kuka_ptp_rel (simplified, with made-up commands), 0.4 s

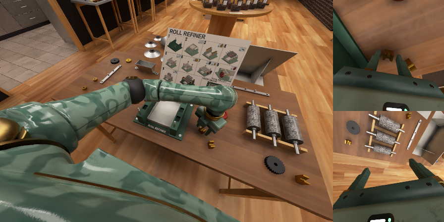R joints 132 65 -102 98 -119 109 -125, 524 -378 1146, 33 0 -94, 79 54 28, 110. L joints 74 6 -81 92 105 -118 89, 428 -35 852, 0 0 -100, -54 -84 0, 44. Torso joints 294. Base. Camera 150 29 1319, 53 23 -82, 40 -92 0

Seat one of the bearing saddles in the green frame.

L: PTP_REL {A1 -0.16, A2 -0.12, A3 -0.04, A4 -0.32, A5 -0.21, A6 0.15, A7 -0.29}
L: GRIP(4.3)
